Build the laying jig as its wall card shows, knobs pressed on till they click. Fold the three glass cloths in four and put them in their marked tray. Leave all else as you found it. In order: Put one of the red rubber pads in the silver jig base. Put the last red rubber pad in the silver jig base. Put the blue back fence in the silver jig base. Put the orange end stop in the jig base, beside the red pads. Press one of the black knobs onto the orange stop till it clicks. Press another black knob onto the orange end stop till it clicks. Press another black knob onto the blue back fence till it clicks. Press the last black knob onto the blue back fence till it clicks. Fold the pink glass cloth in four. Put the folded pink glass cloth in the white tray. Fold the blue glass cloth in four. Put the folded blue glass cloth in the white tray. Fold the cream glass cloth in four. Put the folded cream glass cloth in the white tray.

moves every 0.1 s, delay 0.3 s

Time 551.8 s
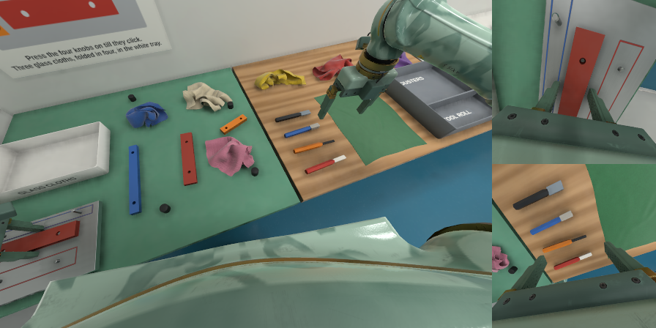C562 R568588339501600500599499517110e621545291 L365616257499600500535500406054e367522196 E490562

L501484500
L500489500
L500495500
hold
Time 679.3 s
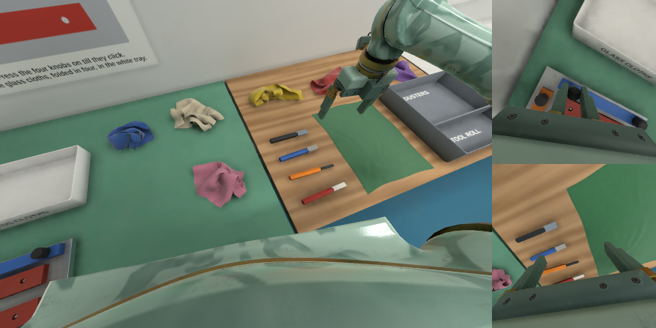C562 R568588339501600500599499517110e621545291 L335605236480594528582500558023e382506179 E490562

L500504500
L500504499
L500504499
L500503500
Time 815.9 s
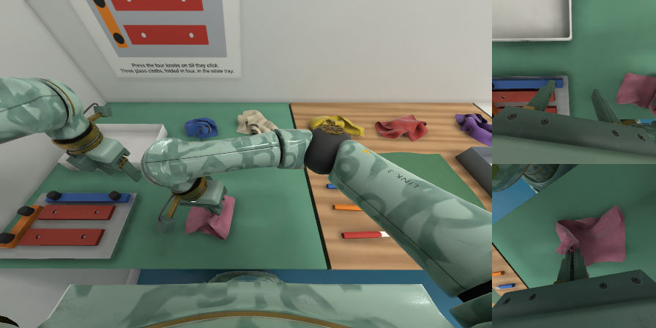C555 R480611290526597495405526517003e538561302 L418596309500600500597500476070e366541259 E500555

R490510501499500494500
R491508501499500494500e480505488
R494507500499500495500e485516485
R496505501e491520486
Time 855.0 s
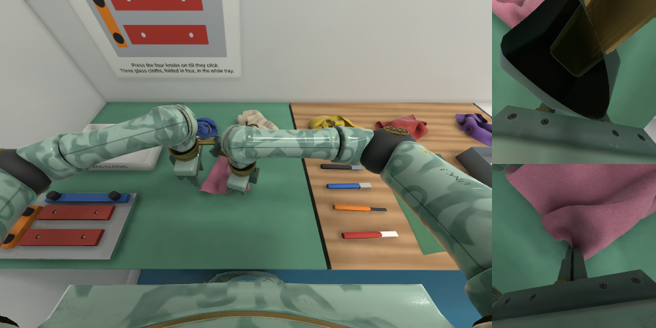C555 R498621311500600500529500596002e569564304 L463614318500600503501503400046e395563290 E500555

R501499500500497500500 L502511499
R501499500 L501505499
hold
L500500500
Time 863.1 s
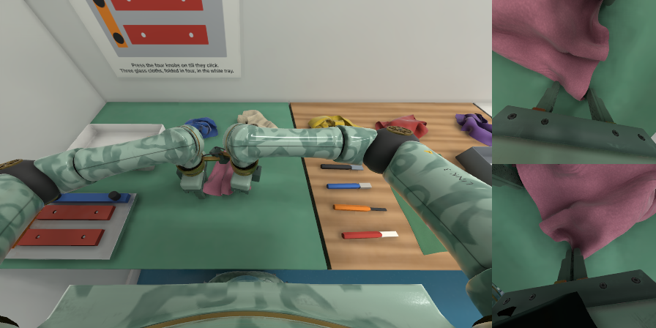C555 R499621311500600499522500598002e570563304 L464623313500600501500501400053e396569288 E500555

L500501498499500501497
L500502499
L500502499499500500497
hold
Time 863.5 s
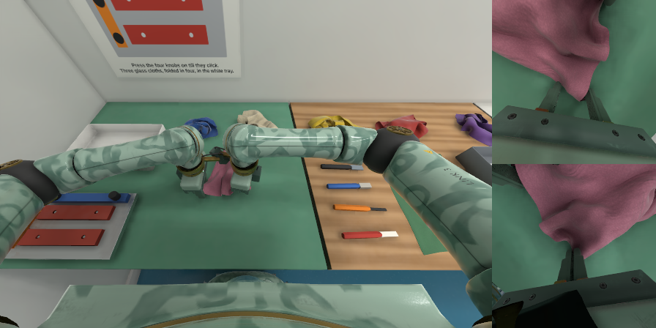C555 R499620311500600499522500598002e570563304 L464623312500600501500501400047e396569288 E500555

L500501498499501500497
hold
L501502498499500500497
hold
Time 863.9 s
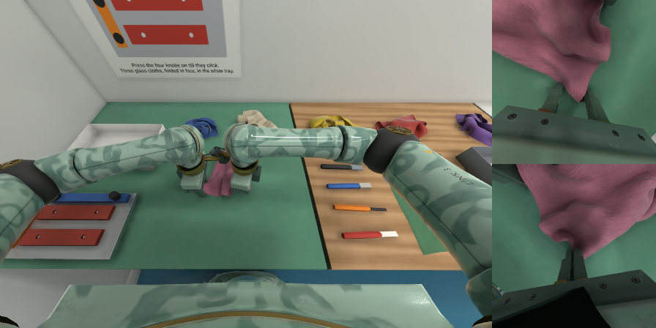C555 R499620311500600500522500598002e570563304 L464623313500600501500501400042e396569288 E500555

L500501498500500500497
hold
L500502498499500500497
hold
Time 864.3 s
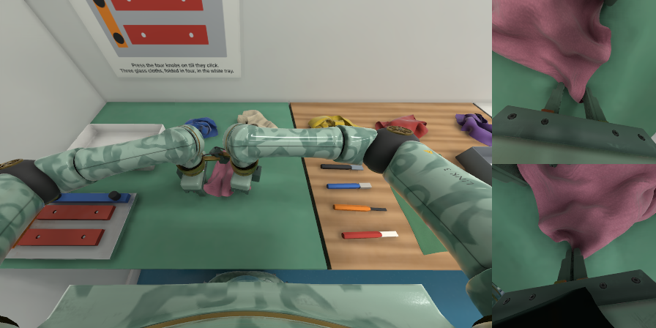C555 R499620311500600500522500598002e570563304 L465623313500600501500501400036e396569288 E500555

L500501498499500500497
hold
hold
L500502498
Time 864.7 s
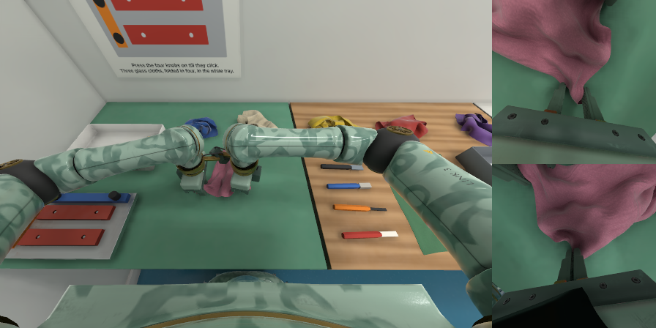C555 R499620311500600500522500598002e570563304 L464623313500600501500501400031e396569288 E500555

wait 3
L500501498499500501497
hold
L501502498
L501502498500501500497
hold
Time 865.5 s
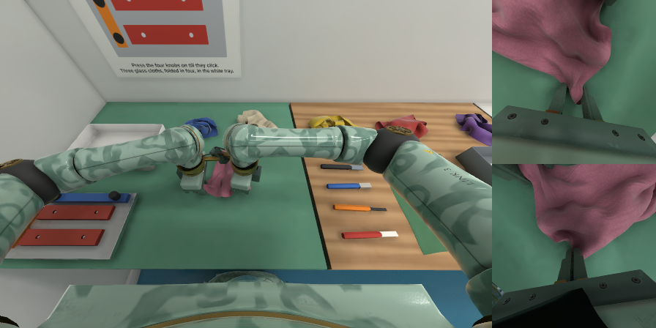C555 R499620311500600499522500598002e570563304 L464623313499600501500501400026e396569288 E500555

L500501498499500500497
hold
L500502498499500500497
hold
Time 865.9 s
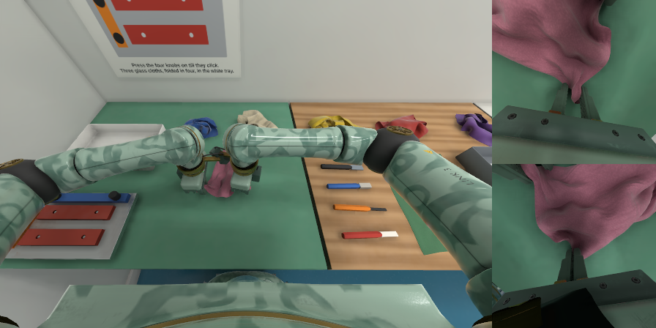C555 R499620311500600499522500598002e570563304 L465623313499600501499501400020e396569288 E500555

L500502498499500500497
hold
L500501498499500500497
hold
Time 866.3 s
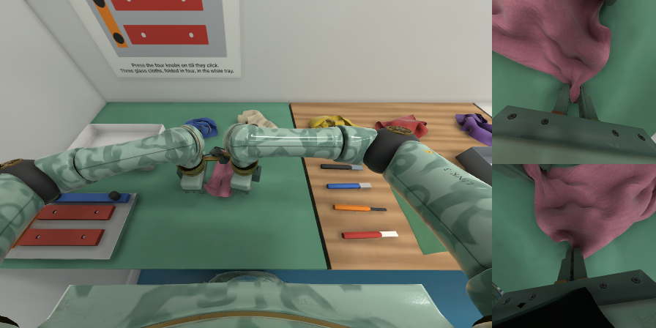C555 R499620311500600500522500598002e570563304 L465623313500600501500501400015e396569288 E500555

L500502498500501500497
hold
hold
L500501498
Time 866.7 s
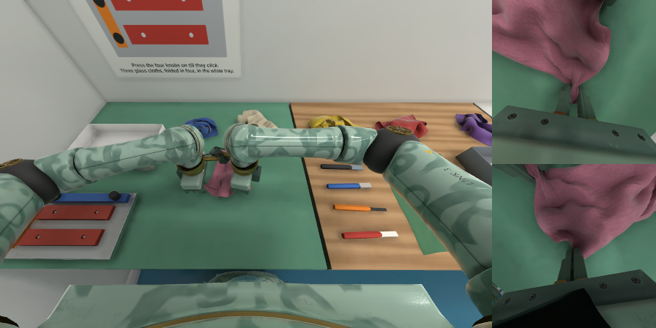C555 R499620311500600499522500598002e570563304 L464623313500600501500501400013e396569288 E500555

hold
L500502499
hold
hold
L500501499
hold
hold
L500501499499500500496
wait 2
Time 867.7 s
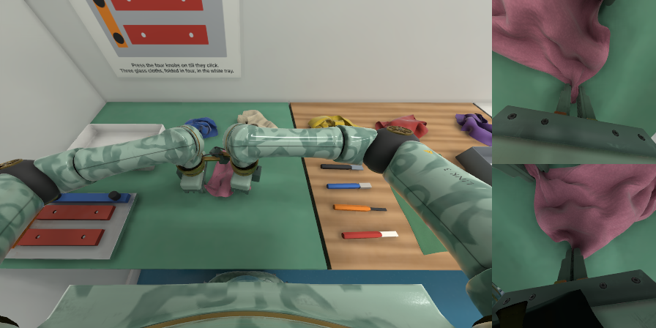C555 R499620311500600499522500598002e570563304 L464623313500600501499501400013e396569288 E500555

hold
L500501498500500501496
L500501498500500501504
L500501498500500500504
hold
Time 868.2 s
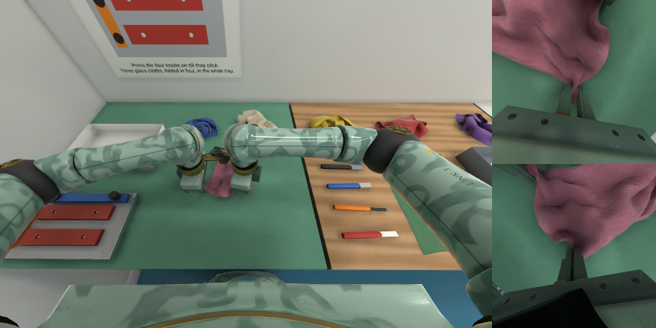C555 R499620311500600500522500598002e570563304 L464623313500600500499500400010e396569288 E500555

hold
hold
L500501499
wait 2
R500495501500499500500 L500496499
R500490501500498500500 L499491500
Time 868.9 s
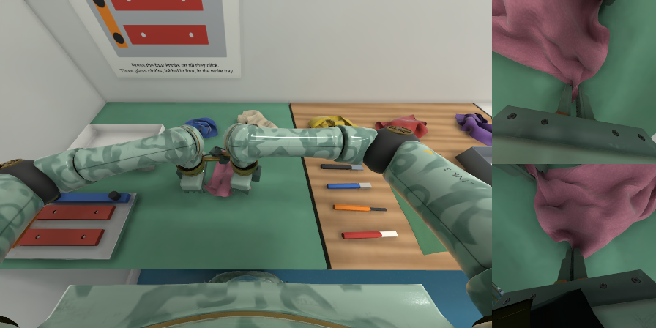C555 R499620311500600500522500598002e570563304 L464623313500600501499501400010e396569288 E500555

R500483502500497500500 L497484501499499500500
R501479503501496500500 L496479501
R501477504500496501500 L496476503
R501478505500496500500 L497476504
R500478506500496500500 L497476504
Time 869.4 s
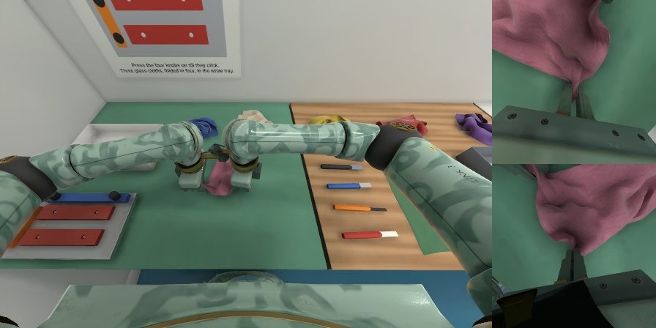C555 R499617312500600500519500598002e570561304 L464620313500600500499500400010e395566289 E500555

R500478507500497500500 L497477505499500500500
R500478507500497500500 L497477506
R501478508500497500500 L496477507
R500478508500497500500 L496477508
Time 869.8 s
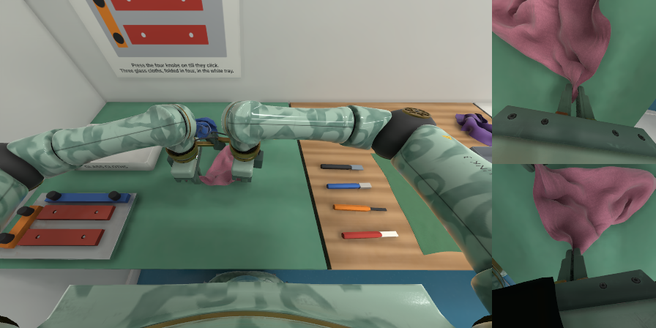C555 R499607314500600500513500599002e571554306 L463610314500600500500500400010e394559291 E500555

R500478508500497500500 L496477508
R500478508500497500500e498488502 L497477508
R501478507e499488501 L497477507
R501478506500498500500e498487501 L497478506
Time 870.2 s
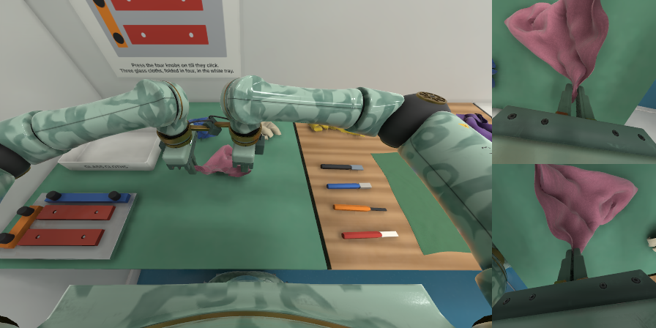C555 R499598317500600500509500600002e571547308 L461600317500600499500499400010e393552293 E500555

R500477506500497500500 L497477506
R500478506 L497477506
R500478505 L498476506e502487503
R500477504501499500500 L498476505
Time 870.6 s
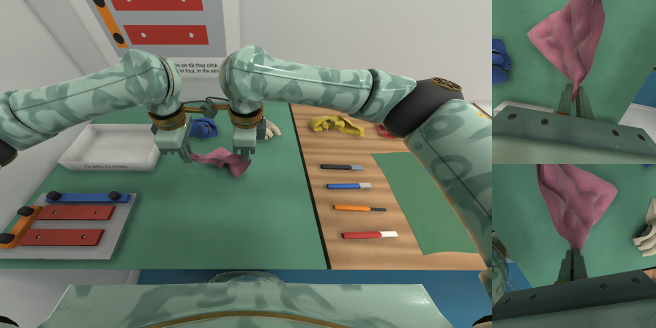C555 R499589321499600500506500600002e570542308 L460591321500600499500499400010e393546294 E500555

R500477503 L498476504
R500476503500499500500 L498476503
R500477503 L498476503
R500477503500499500500 L499476503
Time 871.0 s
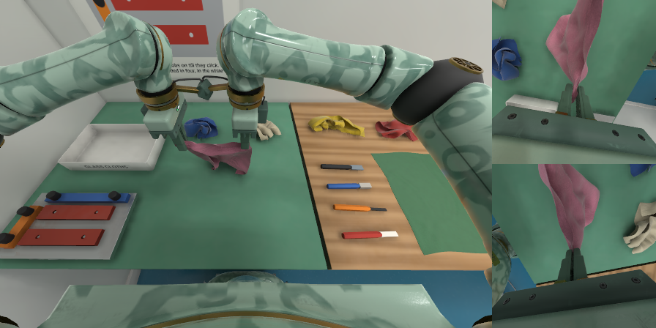C555 R499580323499600500503500600002e570535308 L459581323500600499500499400010e393539295 E500555

R500477503 L499476503
R500477503500499500500 L499476503
R500478503500499500500 L499477503
R501481502 L499480502
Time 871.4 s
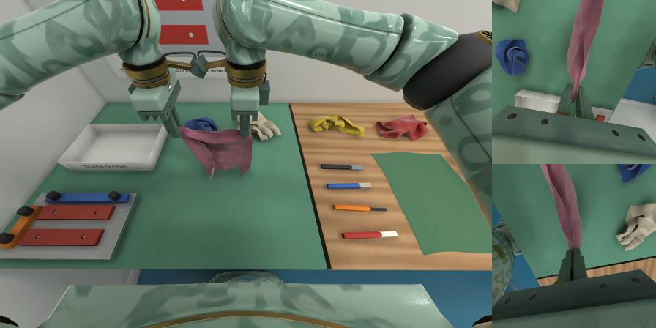C555 R499570325499600500502500600002e569528308 L458571325500600499500499400010e394532295 E500555

R501486501500499500500 L499486501
R500493500 L499492500
hold
L500500500
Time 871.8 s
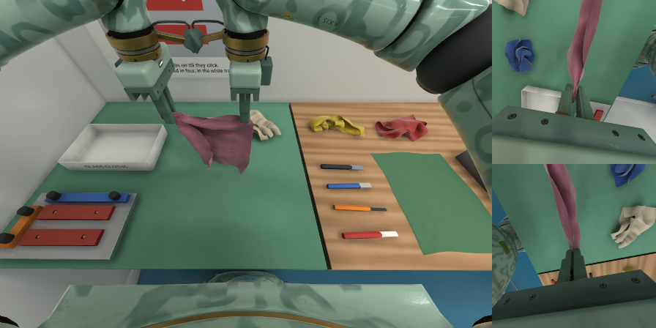C555 R499561326499600500501500600002e568521307 L457562326500600499500499400010e395525295 E500555

R500499500
hold
hold
R500500499
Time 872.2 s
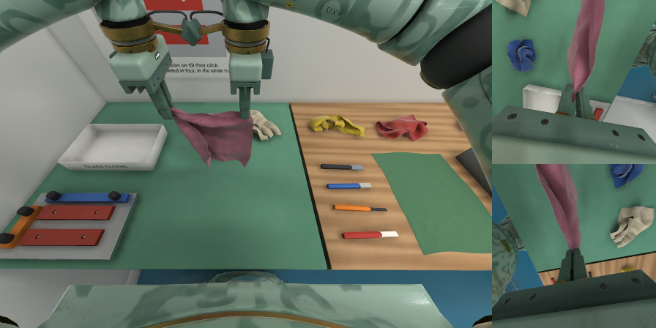C555 R499559326499600500500500600002e568520307 L457560326500600499500499400010e395523295 E500555

hold
hold
hold
hold
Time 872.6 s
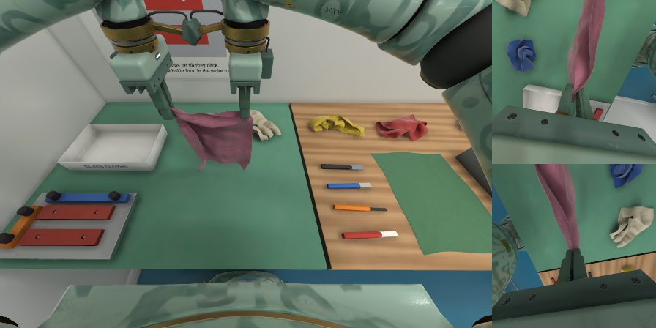C555 R499559326499600500500500600002e568520307 L457560326500600499500499400010e395523295 E500555

hold
hold
hold
hold
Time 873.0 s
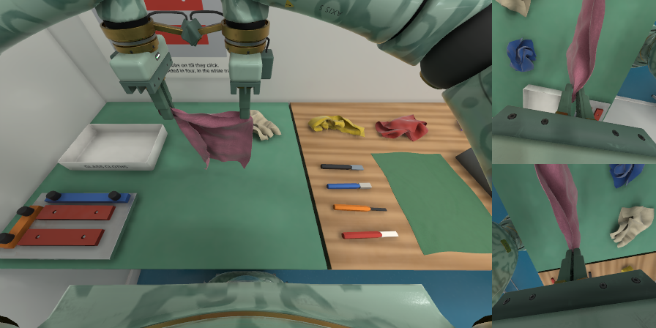C555 R499559326499600500500500600002e568520307 L457560326500600499500499400010e395524295 E500555

hold
hold
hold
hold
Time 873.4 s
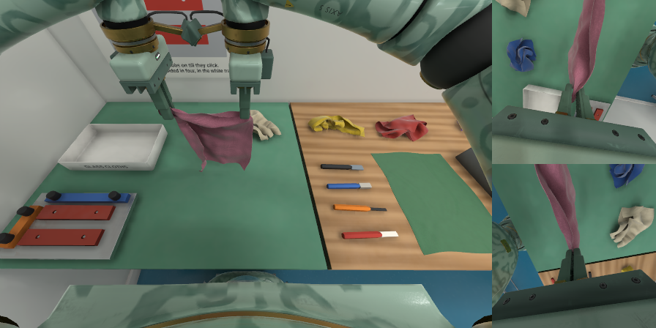C555 R499559326499600500500500600002e568520307 L457560326500600499500499400010e395524295 E500555

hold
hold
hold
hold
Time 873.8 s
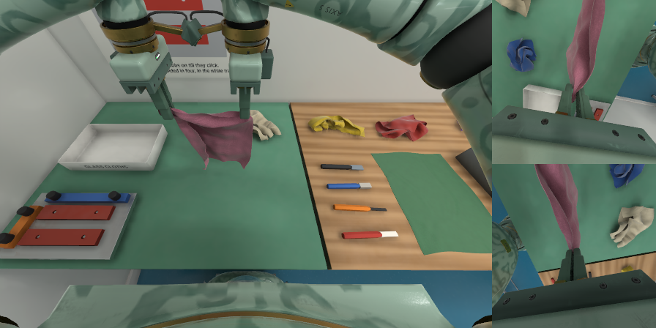C555 R499559326499600500500500600002e568520307 L457560326500600499500499400010e395524295 E500555

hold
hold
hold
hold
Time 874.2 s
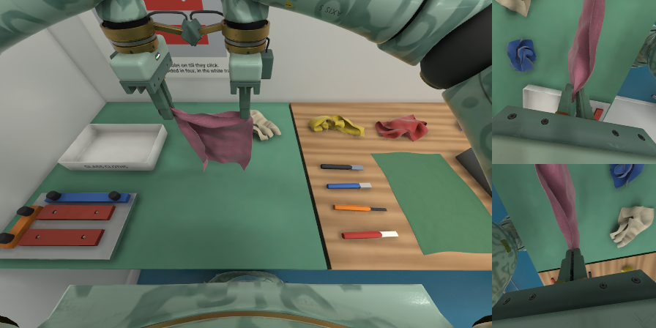C555 R499559326499600500500500600002e568520307 L457560326500600499500499400010e395524295 E500555

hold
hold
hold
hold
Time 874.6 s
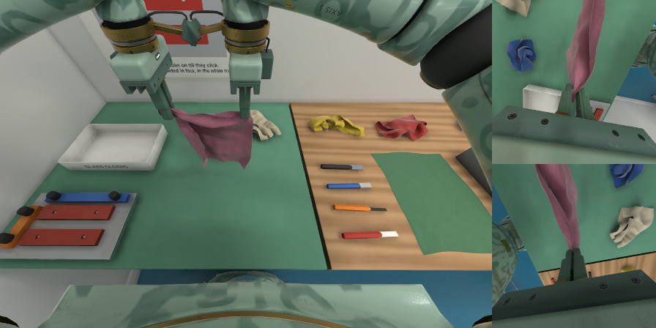C555 R499559326499600500500500600002e568520307 L457560326500600499500499400010e395524295 E500555

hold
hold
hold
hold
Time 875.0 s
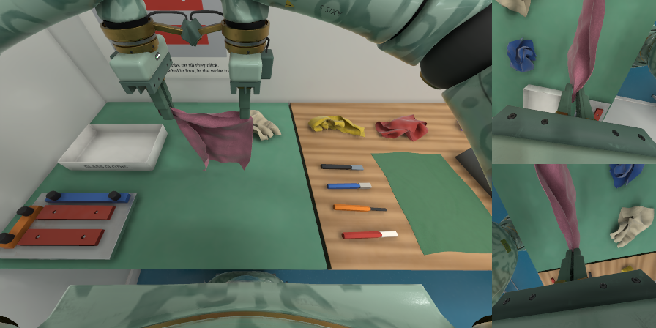C555 R499559326499600500500500600002e568520307 L457560326500600499500499400010e395524295 E500555

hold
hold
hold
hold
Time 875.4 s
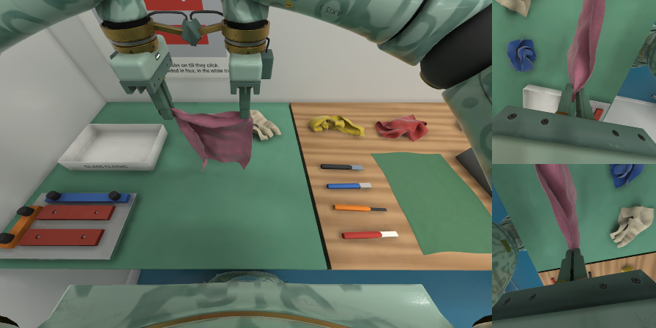C555 R499559326499600500500500600002e568520307 L457560326500600499500499400010e395524295 E500555

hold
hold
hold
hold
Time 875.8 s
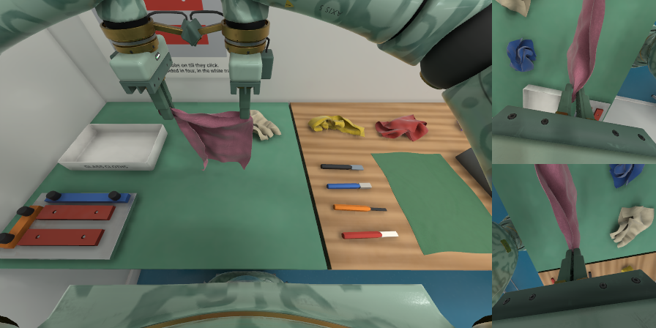C555 R499559326499600500500500600002e568520307 L457560326500600499500499400010e395524295 E500555

R501499499 L499499499
R502499499 L498499499
R504499500 L497499499
R505500500 L496500499
R505500499 L495500499
R505500499 L495500499501501500500
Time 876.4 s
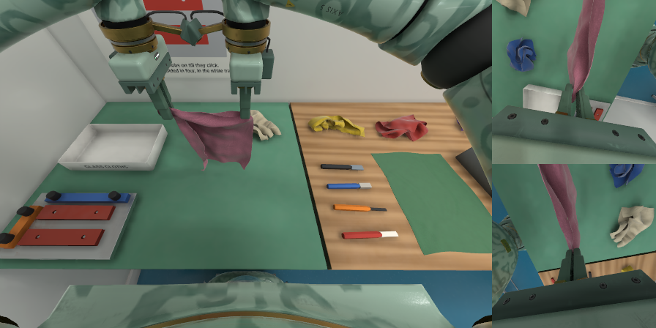C555 R500559326499600500500500600002e568520307 L457560326500600499500499400010e395523295 E500555

R504499499 L495499499
R503499500500500499500
R503500500 L497499500
L498500500500500501500
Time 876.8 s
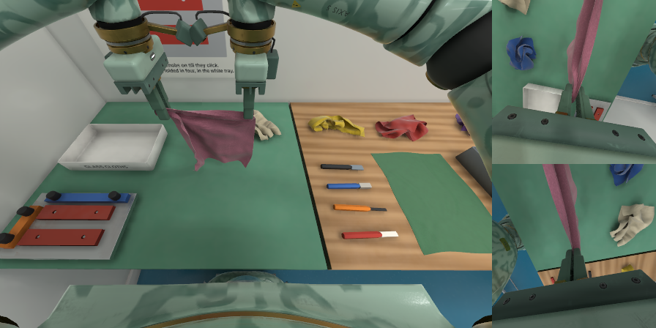C555 R502559326499600500500500600002e570520307 L455560326500600500500500400010e393524294 E500555

hold
hold
hold
hold
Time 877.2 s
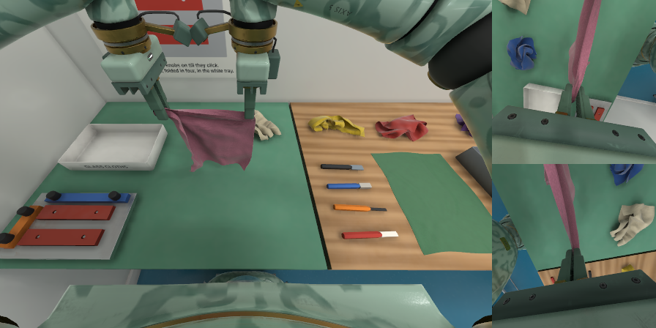C555 R502559326499600500500500600002e570520307 L455560326500600500499500400010e393524293 E500555

hold
hold
hold
hold
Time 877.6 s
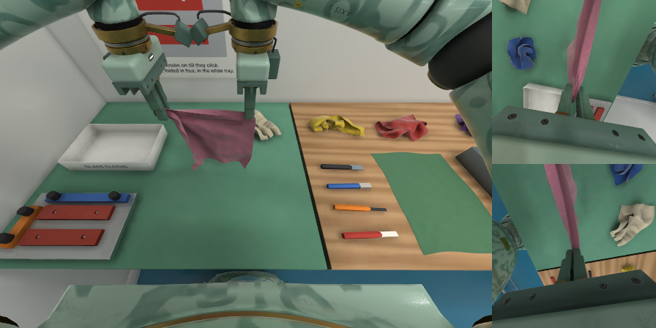C555 R502559326499600500500500600002e570520307 L455560326500600500499500400010e393524293 E500555

hold
hold
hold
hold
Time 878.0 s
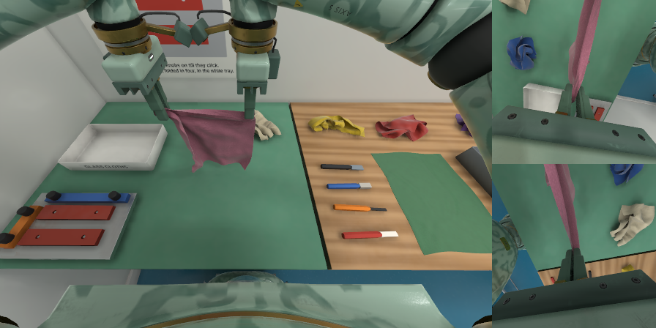C555 R502559326499600500500500600002e570520307 L455560326500600500499500400010e393524293 E500555

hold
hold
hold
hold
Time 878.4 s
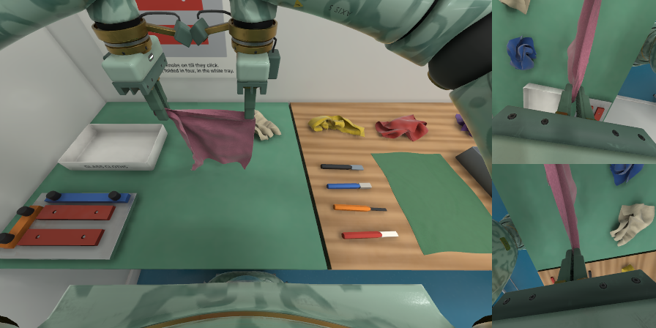C555 R502559326499600500500500600002e570520307 L455560326500600500499500400010e393524293 E500555

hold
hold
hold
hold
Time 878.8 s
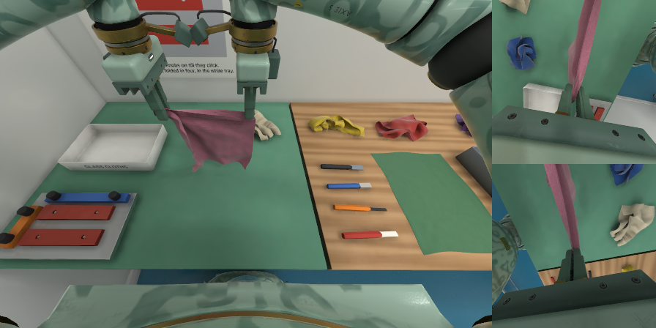C555 R502559326499600500500500600002e570520307 L455560326500600500499500400010e393524293 E500555

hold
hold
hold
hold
